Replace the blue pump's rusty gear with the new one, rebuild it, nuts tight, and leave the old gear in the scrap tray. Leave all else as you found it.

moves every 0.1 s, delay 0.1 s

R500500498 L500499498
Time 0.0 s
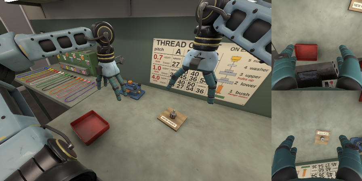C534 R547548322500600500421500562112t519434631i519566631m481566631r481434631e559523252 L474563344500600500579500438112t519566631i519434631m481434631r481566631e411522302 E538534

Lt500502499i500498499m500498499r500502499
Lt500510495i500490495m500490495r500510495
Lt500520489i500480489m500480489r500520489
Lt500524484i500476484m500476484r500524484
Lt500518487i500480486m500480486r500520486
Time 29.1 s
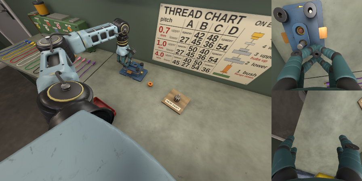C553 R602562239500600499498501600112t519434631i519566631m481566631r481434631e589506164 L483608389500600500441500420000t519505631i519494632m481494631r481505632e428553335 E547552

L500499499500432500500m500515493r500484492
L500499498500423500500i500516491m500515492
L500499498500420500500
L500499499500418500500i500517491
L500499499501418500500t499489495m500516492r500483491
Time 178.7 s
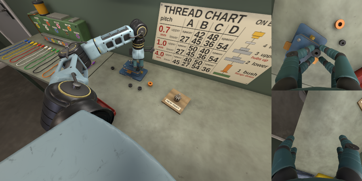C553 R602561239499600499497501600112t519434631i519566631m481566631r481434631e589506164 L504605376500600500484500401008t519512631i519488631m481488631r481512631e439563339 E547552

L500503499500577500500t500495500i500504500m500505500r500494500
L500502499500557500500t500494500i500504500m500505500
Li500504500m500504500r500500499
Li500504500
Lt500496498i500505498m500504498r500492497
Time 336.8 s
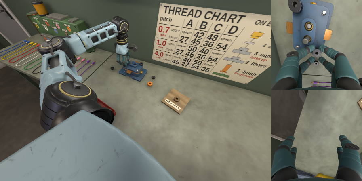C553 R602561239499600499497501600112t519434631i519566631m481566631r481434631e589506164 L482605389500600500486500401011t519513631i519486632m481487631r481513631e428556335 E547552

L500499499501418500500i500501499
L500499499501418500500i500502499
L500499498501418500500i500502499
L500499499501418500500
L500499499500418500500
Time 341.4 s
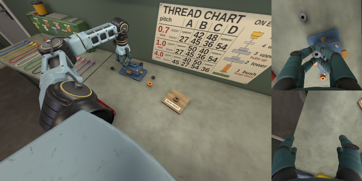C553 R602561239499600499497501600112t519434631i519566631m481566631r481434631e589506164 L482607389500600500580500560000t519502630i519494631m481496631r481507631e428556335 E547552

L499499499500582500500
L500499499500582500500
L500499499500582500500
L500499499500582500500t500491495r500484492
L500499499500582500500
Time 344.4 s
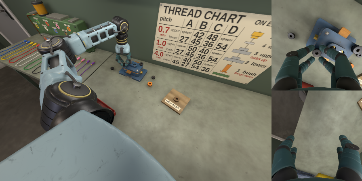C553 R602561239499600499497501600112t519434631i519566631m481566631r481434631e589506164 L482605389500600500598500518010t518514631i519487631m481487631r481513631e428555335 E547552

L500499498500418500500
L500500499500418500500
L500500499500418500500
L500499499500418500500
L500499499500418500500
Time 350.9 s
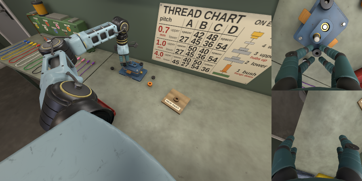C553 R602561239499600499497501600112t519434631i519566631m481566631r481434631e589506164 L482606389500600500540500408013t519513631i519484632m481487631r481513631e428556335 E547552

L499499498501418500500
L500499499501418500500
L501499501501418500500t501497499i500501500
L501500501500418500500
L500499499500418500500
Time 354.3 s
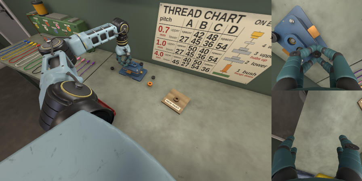C553 R602561239499600499497501600112t519434631i519566631m481566631r481434631e589506164 L482607389500600500405500468000t519506630i519494630m481494630r481506630e427556335 E547552

L499499498501578500500i500510495m500510495r500490495
L500499498501581500500t499494497i500512494m500512494r500488494
L500499499500582500500t499493496i500514493m500513493r500487493
L500499499500582500500t500492497m500514493r500486493
L499499499500582500500i500514493
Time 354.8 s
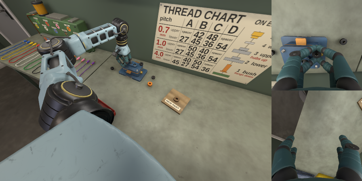C553 R602561239499600499497501600112t519434631i519566631m481566631r481434631e589506164 L482607389500600500425500566000t519505629i519494630m481494630r481506630e428556335 E547552

L499499498501582500500
L499499498501582500500
L499499498501583500500i500515493r500485493
L499499499500583500500
L500499499500582500500
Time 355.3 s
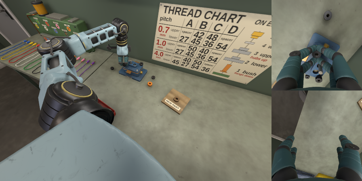C553 R602561239499600499497501600112t519434631i519566631m481566631r481434631e589506164 L482607389500600500526500597000t519505630i519494630m481495630r481506630e427556335 E547552

L499499499500582500500
L499499499501582500500e500497501
L499499499501582500500m500514493
L499499499501582500500
L499499499500582500500r500485492
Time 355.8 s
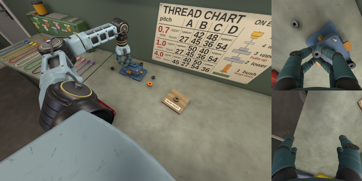C553 R602561239499600499497501600112t519434631i519566631m481566631r481434631e589506164 L482608389500600500598500519000t519505630i519494630m481495630r481506631e427555335 E547552

L499499499500582500500
L500499499500583500500t499492496
L500499499500583500500
L500499499500583500500
L500499498500582500500t500492496
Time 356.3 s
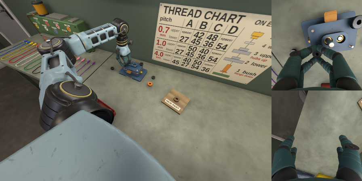C553 R602561239499600499497501600112t519434631i519566631m481566631r481434631e589506164 L482608389500600500560500420000t519505630i519494630m481495630r481506631e428556335 E547552

L500499498500582500500
L499498498500582500500t500496498i500510495m500509496r500490495
L499498499500578500500t500503500i500500499m500499499r500500499
L499499498500557500500t500507501i500494500m500493501r500506500
L500499498500533500500t500507501i500494500m500493501r500507500
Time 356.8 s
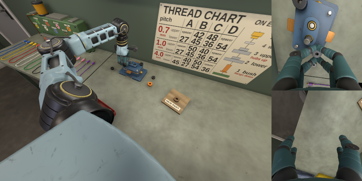C553 R602561239499600499497501600112t519434631i519566631m481566631r481434631e589506164 L482607389500600500457500410000t519507630i519493631m481493630r481507631e427556335 E547552

Lt499506501i500494501r500505501
L500499499500505500500t499502501
Lt500501500i500496501
Li500496501
Li500495501
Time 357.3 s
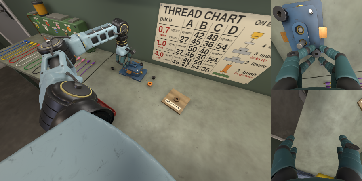C553 R602561239499600499497501600112t519434631i519566631m481566631r481434631e589506164 L482607389500600500440500420008t519513631i519489630m481488631r481513631e428556335 E547552

L500499499500496500500
L500496499500476500500
L501494499500454500500i500495502
L501494499500436500500i500494502
L501496499500427500500
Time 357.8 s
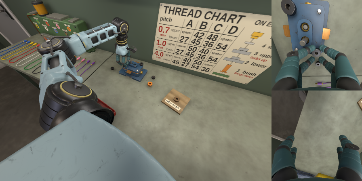C553 R602561239499600499497501600112t519434631i519566631m481566631r481434631e589506164 L482606389500600500473500404010t519513631i519488631m481487631r481513631e428556335 E547552

L500498499500423500500
L499499499501422500500i500501500
L499499499501422500500i500503499
L499499499501422500500
L500499499500422500500
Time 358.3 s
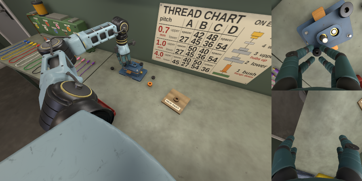C553 R602561239499600499497501600112t519434631i519566631m481566631r481434631e589506164 L482606389500600500570500429013t518515631i519486631m481487631r481513631e428556335 E547552

L501499500500422500500t501498500
L501500501500422500500t501497500i500501500
L500500499500422500500t500499500
L499499498500422500500
L499498497500422500500
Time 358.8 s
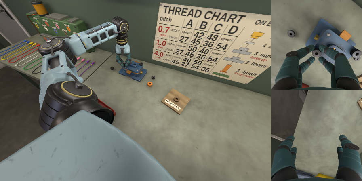C553 R602561239499600499497501600112t519434631i519566631m481566631r481434631e589506164 L482606389500600500597500526010t519513631i519487631m481487631r481513631e427556335 E547552

L500499498500423500500e499498500
L500499499500423500500
L500500499500423500500
L500501499500422500500
L500502499500422500500r500502500
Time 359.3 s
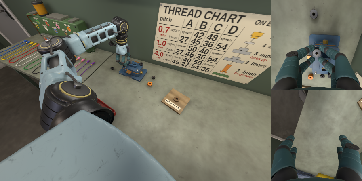C553 R602561239499600499497501600112t519434631i519566631m481566631r481434631e589506164 L482606389500600500526500597010t519513631i519487631m481487631r481511631e427555335 E547552

L500504499500426500500t500495500i500505500m500505500r500496500
L500503499500445500500r500495500
Lt500495500i500505500m500505500
Lt500495500i500505500m500505500r500495500
L499500499t500498499i500503499m500503499r500498499
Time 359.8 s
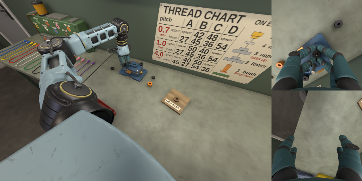C553 R602561239499600499497501600112t519434631i519566631m481566631r481434631e589506164 L482607389500600500459500591000t519508631i519491631m481492631r481508631e427555335 E547552

Lt500494497i500509496m500510496r500491496
Lt500491496i500513494m500513494r500487494
hold
Lt500493497
L500499498500504500500
L500499498500523500500
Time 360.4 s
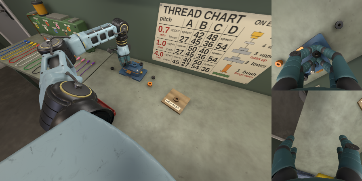C553 R602561239499600499497501600112t519434631i519566631m481566631r481434631e589506164 L482607389500600500458500591000t519505630i519493631m481494631r481506631e427555335 E547552

L500499498500546500500
L499499499500564500500
L499499499500573500500m500512494
L499499499500576500500t500492496i500514493m500513493r500486493
L499499498501577500500t500491495i500516492m500515492r500485492
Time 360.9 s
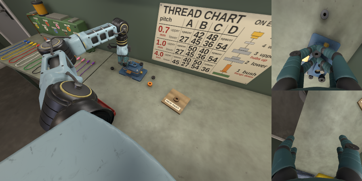C553 R602561239499600499497501600112t519434631i519566631m481566631r481434631e589506164 L482607389500600500524500597000t519505630i519493631m481494631r481506631e427556335 E547552

L499499499501578500500t500490495m500516492r500484492
L499499499501578500500
L499499499500578500500
L499499499500578500500m500515492
L500499499500578500500
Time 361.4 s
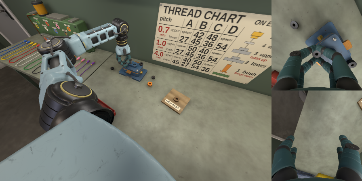C553 R602561239499600499497501600112t519434631i519566631m481566631r481434631e589506164 L482607389500600500599500517000t519504630i519494631m481495631r481506631e427556335 E547552

L500499499500578500500
L500499499500578500500
L499499499500578500500
L499499499500578500500
L499499499500578499500
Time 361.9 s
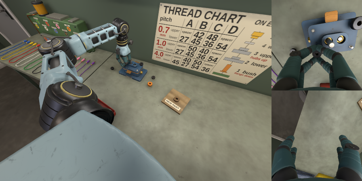C553 R602561239499600499497501600112t519434631i519566631m481566631r481434631e589506164 L482607389500600500563500422000t519504630i519493631m481495631r481506631e428556335 E547552

L500499498500578499500
L500499498500578500500t499491496
L500499498500578500500t499495498i500511495m500510495r500489495
L499499498500574500500t499504500i500500498m500500498r500499498
L500499498500554500500t499510501i500494500m500493500r500506500
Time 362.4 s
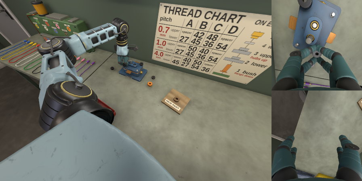C553 R602561239499600499497501600112t519434631i519566631m481566631r481434631e589506164 L482607389500600500474500404000t519503630i519494631m481495631r481506631e427556335 E547552

L499499499500531500500i500494500m500493500r500507500
L500499499500513500500t500507502i500495501m500494501
Lt500503501i500496501
Li500496501
Li500496501
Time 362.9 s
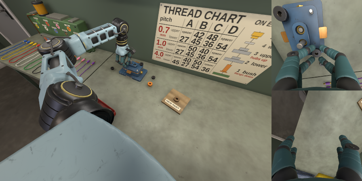C553 R602561239499600499497501600112t519434631i519566631m481566631r481434631e589506164 L482607389500600500440500420009t519514631i519489630m481487631r481513631e428556335 E547552

Li500495501
L500496499t500499500
L500493499
L500490499i500495501
L500490499500496500500t500506500i500489501m500494500r500506500
L499489497500477500500t500512500i500487500m500488500r500511500
L498489495500454500500i500490500
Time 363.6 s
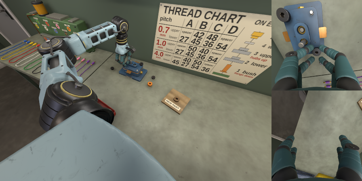C553 R602561239499600499497501600112t519434631i519566631m481566631r481434631e589506164 L482605389500600500442500419018t519516631i519482631m481484631r481516631e428556335 E547552

L496490493500436500500i500495500
L495492492500428500500i500499500
L495495492500425500500
L495498491500424500500i500501500
L495504492500426500500
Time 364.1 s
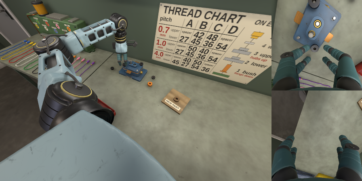C553 R602561239499600499497501600112t519434631i519566631m481566631r481434631e589506164 L481602386500600500524500403034t519525631i519475631m481475631r481524631e425553333 E547552

L496509493500432500500
L497514495500451500500
L498517497t500494500i500505500m500505500r500496500
L499513498
Lt500494500i500505500m500505500r500496500
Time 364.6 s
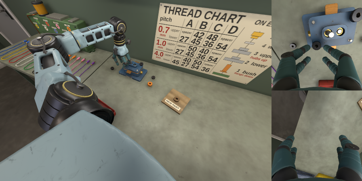C553 R602561239499600499497501600112t519434631i519566631m481566631r481434631e589506164 L479606385500600500582500443028t519522631i519478631m481477631r481523631e423552332 E547552

Lt500499500i500505500m500505500r500496500
Li500505500m500505500r500496500
L500500499i500500499m500505500r500496500
Li500500499m500505500r500496500
Lm500505500r500496500
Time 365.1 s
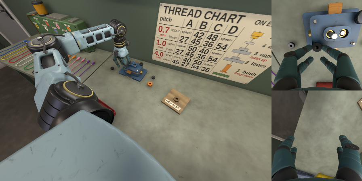C553 R602561239499600499497501600112t519434631i519566631m481566631r481434631e589506164 L479608385500600500583500444024t519520632i519480631m481484631r481517631e423552332 E547552

Lm500505500r500496500
Lm500505500r500496500
Li500500501m500505500r500496500
Lm500505500r500496500
Lm500505500r500496500
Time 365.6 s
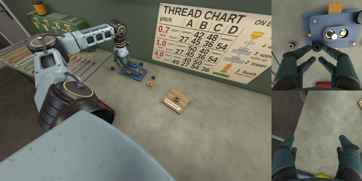C553 R602561239499600499497501600112t519434631i519566631m481566631r481434631e589506164 L480608385500600500583500444025t519520632i519480631m481491631r481511631e423552332 E547552

Li500500499r500496500
Lr500496500
Lt500494498i500509497m500507497r500494497
Lt500484494i500524491m500521488r500480489
Lt500476488i500536481m500532476r500469478
Lt500474487i500538478m500534473r500467475
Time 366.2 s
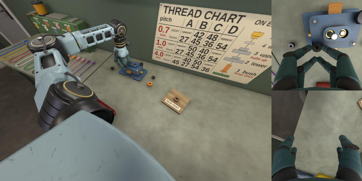C553 R602561239499600499497501600112t519434631i519566631m481566631r481434631e589506164 L480608385500600500583500444019t518517630i519482631m481497630r481506630e423552332 E547552

hold
Lt500476488
hold
Lr500468476
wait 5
L500498499
hold
hold
L499498500500506500500
L498498500500513500500
L498498501500519500500
L497498501500521500500
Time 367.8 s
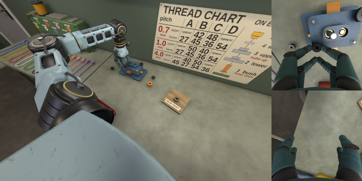C553 R602561239499600499497501600112t519434631i519566631m481566631r481434631e589506164 L479608385500600500576500435019t518517630i519482631m481497630r481506630e424552332 E547552

L497498501501522500500
L497498501501522500500
L498498502500523499500
L498498502500523499500
L498498502500522500500
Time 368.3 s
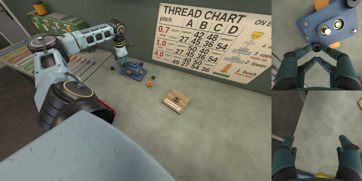C553 R602561239499600499497501600112t519434631i519566631m481566631r481434631e589506164 L478608386500600500553500415019t519517630i519482631m481497630r481506630e424552332 E547552

L498498502500522500500
L498498502500522500500
L499498502500523500500
L499498502501523500500
L499498502501523499500
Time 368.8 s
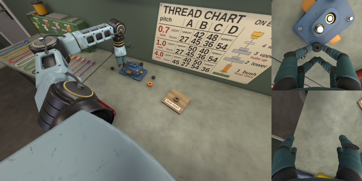C553 R602561239499600499497501600112t519434631i519566631m481566631r481434631e589506164 L478608387500600500526500403019t519517630i519482631m481497630r481506630e424553333 E547552

L499498502500522499500
L499498502500522500500
L500498502500518500500
L500498501500514500500
L500498500500510500500
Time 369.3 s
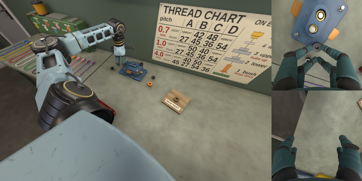C553 R602561239499600499497501600112t519434631i519566631m481566631r481434631e589506164 L477608388500600500501500400019t519517630i519483631m481497630r481506630e425553333 E547552

L500498500500508500500
L500498500500508500500
L500498500500508500500
L500498500500508500500
L500498500500508500500t499476489i500537477
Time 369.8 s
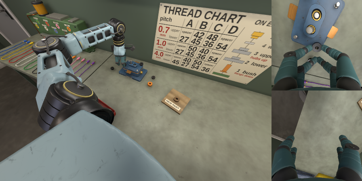C553 R602561239499600499497501600112t519434631i519566631m481566631r481434631e589506164 L477608389500600500489500401019t519517630i519483631m481497630r481506630e425554333 E547552

L500498500500508499500
L500499498500499500500
hold
hold
hold
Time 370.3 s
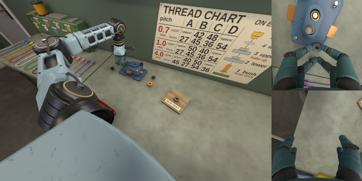C553 R602561239499600499497501600112t519434631i519566631m481566631r481434631e589506164 L478608389499600500488500401019t519517630i519483630m481497630r481506630e425554333 E547552

hold
Lt500480491i500531483m500528480r500473482
Lt500492497i500513495m500512494r500489494
Lt500501500i500499500m500499500r500501500
Lt500503500i500497500m500497500r500503500
Lt500505500i500496500m500495500r500504500
Lt499509500i500492500m500483500r500514500
Lt499506500m500483500
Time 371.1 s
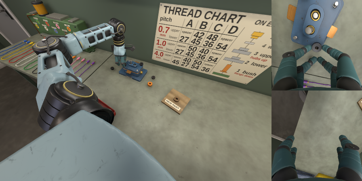C553 R602561239499600499497501600112t519434631i519566631m481566631r481434631e589506164 L478608389499600500488500401027t519522630i519478631m481492631r481510630e425554333 E547552

Lt500500501i500498500r500511500
L500498499i500502500
L499492499m500497500
L499485499501498500500t500499500i500501500m500498500r500502501
L498481500501480500500t500500499
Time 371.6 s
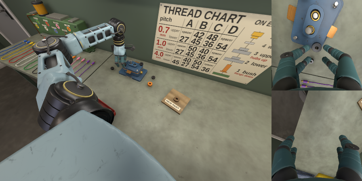C553 R602561239499600499497501600112t519434631i519566631m481566631r481434631e589506164 L477607389499600500488500401032t519524631i519476631m481477631r481523630e425554333 E547552

L497481501501458500500
L495485503500440500500t500501500
L493489504500431500500
L490493505500428500500
L489495507500427500500
